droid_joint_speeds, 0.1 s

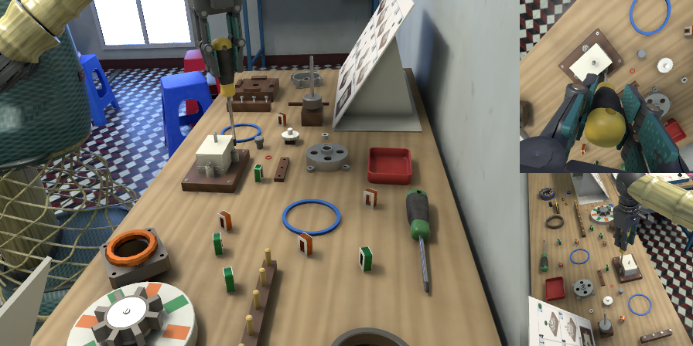R joints 123 -15 -84 100 59 -87 -5, 601 -597 216, 1 -1 -100, 98 22 1, 30. Torso joints 413. Camera 563 -1341 423, 10 86 -51, 98 -16 -8

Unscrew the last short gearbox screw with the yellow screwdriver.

[-0.22, -0.04, -0.23, 0.00, 0.14, -0.16, 2.02, 0.81, 0.003]
